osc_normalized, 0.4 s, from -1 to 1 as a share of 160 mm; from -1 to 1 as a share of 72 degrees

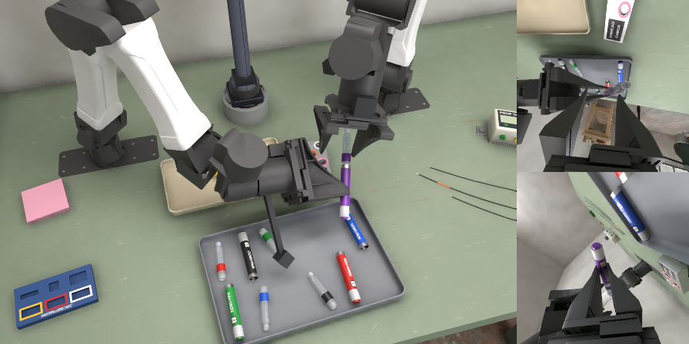R 329 90 98, -7 98 -17, -50 -18 -85, 14. L 275 98 146, 39 -23 -89, 25 96 -14, 51. Camera 731 -139 714, -61 14 -78, 24 97 -1

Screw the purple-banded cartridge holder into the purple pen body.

[0.000, 0.000, 0.000, 0.000, 0.000, 0.000, 0.88, 0.016, 0.068, 0.020, -0.324, -0.167, 0.267, -0.35]
